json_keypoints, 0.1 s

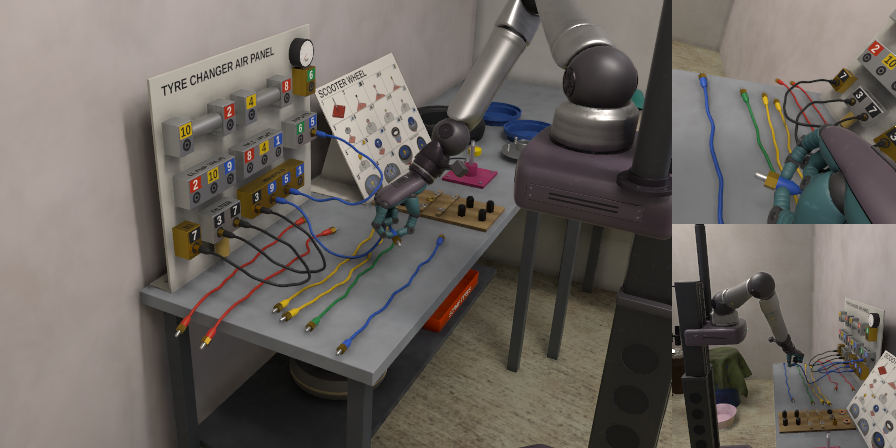R 404 56 896, -2 14 -99, 66 74 10, 1, tips 18 35 106, 19 57 108, 7 45 63, -10 43 56, -22 42 50. Base. Camera -173 1310 1616, 44 -78 -45, -87 -50 1
{"arm": {"points": [406.6, 38.4, 1015.2, 397.4, 47.9, 895.4, 411.5, 63.7, 897.5], "thumb": [18.0, 34.7, 106.2], "index": [19.1, 57.2, 108.2], "middle": [6.7, 44.8, 62.8], "ring": [-9.9, 43.2, 55.7], "little": [-21.8, 41.7, 50.4]}, "base": [0.0, 0.0, 0.000]}

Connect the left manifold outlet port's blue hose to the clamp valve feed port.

{"arm": {"points": [433.1, 48.5, 1031.0, 424.7, 64.4, 911.9, 440.7, 76.2, 914.0], "thumb": [19.5, 49.0, 98.3], "index": [21.4, 42.1, 98.6], "middle": [6.7, 44.8, 62.7], "ring": [-10.0, 43.4, 55.6], "little": [-21.1, 40.8, 51.1]}}
